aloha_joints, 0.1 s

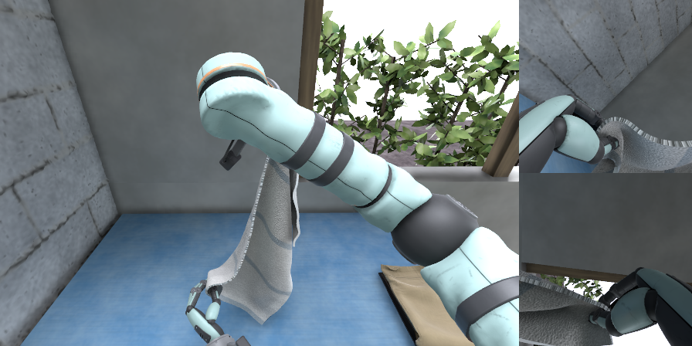R joints 92 18 -41 90 62 -150 71, 551 -53 1371, 48 -69 -55, 88 33 34, 0, tips 16 33 104, 17 44 105, 3 38 105. L joints 17 9 -47 89 63 97 -29, 487 112 1012, 97 -14 19, -12 -98 -15, 0, tips 14 -37 102, 18 -44 105, 7 -46 104. Torso joints 341. Base. Head 0 26. Camera 107 1 1500, 88 0 -47, 0 -100 0
[0.291, 0.160, -0.825, 1.558, 1.104, 1.686, -0.508, 0.00, 0.014, -0.037, 0.102, 0.018, -0.044, 0.105, 0.007, -0.046, 0.104, 1.598, 0.323, -0.707, 1.567, 1.090, -2.622, 1.231, 0.00, 0.016, 0.033, 0.104, 0.017, 0.044, 0.105, 0.003, 0.038, 0.105, 0.341, 0.000, 0.000, 0.000, 0.002, 0.449]

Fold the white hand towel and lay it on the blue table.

[0.295, 0.202, -0.837, 1.576, 1.096, 1.648, -0.521, 0.00, 0.019, -0.070, 0.080, 0.016, -0.019, 0.090, 0.004, -0.034, 0.098, 1.574, 0.338, -0.693, 1.610, 1.081, -2.616, 1.250, 0.00, 0.020, 0.072, 0.078, 0.016, 0.019, 0.089, 0.005, 0.025, 0.096, 0.341, 0.000, 0.000, 0.000, 0.002, 0.449]
